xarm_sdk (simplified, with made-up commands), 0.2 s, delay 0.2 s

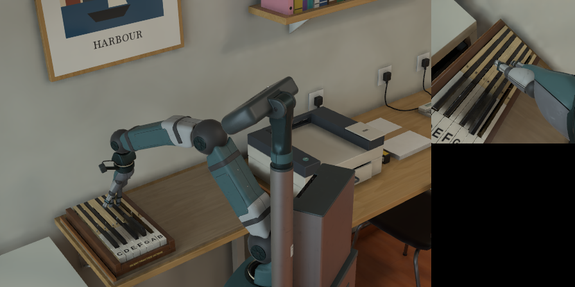R 578 -25 110, -46 28 -84, 74 -39 -54, 50, tips 70 87 87, 34 146 93, 5 157 97. Base. Camera -566 1290 1233, 46 -76 -47, -87 -49 -5
arm.set_servo_cartesian([577.6, -25.0, 109.7, -147.2, -1.8, 61.2])
arm.set_gripper_position(442)
arm.move_thumb(70.0, 86.8, 86.8)
arm.move_index(34.1, 146.2, 92.9)
arm.move_middle(5.4, 157.2, 97.4)
base.move(0.0, 0.0, 0.0)

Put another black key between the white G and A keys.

arm.set_servo_cartesian([567.4, -8.0, 127.9, -142.9, -0.1, 61.6])
arm.set_gripper_position(440)
arm.move_thumb(69.5, 87.0, 86.8)
arm.move_index(34.0, 146.2, 92.7)
arm.move_middle(6.4, 157.3, 96.6)
